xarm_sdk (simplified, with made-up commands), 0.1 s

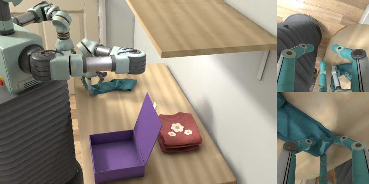R 333 -159 16, 8 -3 -100, -93 36 -8, 48, tips 0 -26 147, 30 19 146, -28 18 146. L 319 23 95, 0 0 -100, 99 15 0, 50, tips 0 33 147, 28 -17 146, -29 -17 147. Base. Camera -532 -1182 890, 64 53 -56, 66 -75 4
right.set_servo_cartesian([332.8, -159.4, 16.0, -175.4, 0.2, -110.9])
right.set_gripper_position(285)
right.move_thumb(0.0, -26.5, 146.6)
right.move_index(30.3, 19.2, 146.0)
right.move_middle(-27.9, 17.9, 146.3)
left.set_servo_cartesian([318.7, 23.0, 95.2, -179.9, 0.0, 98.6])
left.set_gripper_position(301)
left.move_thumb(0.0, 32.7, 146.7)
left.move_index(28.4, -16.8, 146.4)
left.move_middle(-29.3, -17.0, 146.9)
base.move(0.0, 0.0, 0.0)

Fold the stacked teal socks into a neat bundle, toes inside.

right.set_servo_cartesian([339.3, -162.4, 11.8, -174.9, 0.1, -111.0])
right.set_gripper_position(238)
right.move_thumb(0.0, -21.4, 146.6)
right.move_index(27.3, 16.3, 146.5)
right.move_middle(-25.7, 15.0, 146.3)
left.set_servo_cartesian([318.9, 22.8, 95.1, -179.9, 0.0, 98.6])
left.set_gripper_position(300)
left.move_thumb(0.0, 33.3, 146.9)
left.move_index(28.2, -16.8, 146.5)
left.move_middle(-29.1, -17.2, 146.2)
base.move(0.1, -0.1, 0.0)
